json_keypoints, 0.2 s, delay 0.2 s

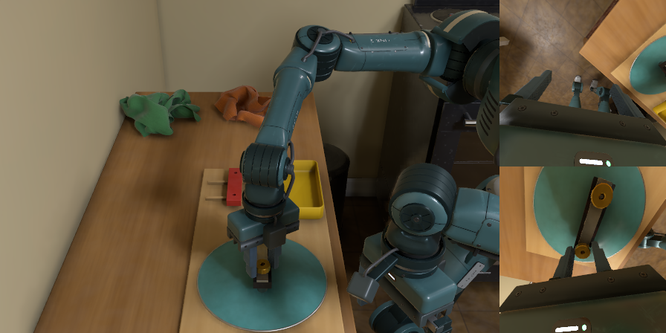R 563 -93 89, 1 -1 -100, -100 -6 -1, 33. L 514 174 193, 0 0 -100, 0 -100 0, 110. Base. Camera 874 495 752, -36 -74 -57, -90 44 -1
{"right": {"points": [562.5, -92.3, 209.3, 590.0, -91.8, 89.5, 536.8, -94.9, 89.1]}, "left": {"points": [513.6, 174.2, 312.5, 513.6, 109.2, 192.5, 513.5, 239.2, 192.5]}, "base": [0.0, 0.0, 0.000]}

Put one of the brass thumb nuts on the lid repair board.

{"right": {"points": [563.0, -92.1, 210.0, 579.4, -114.2, 90.2, 547.6, -71.4, 89.8]}, "left": {"points": [513.7, 174.3, 312.8, 513.7, 109.3, 192.9, 513.6, 239.3, 192.8]}, "base": [-0.2, -0.2, 0.000]}
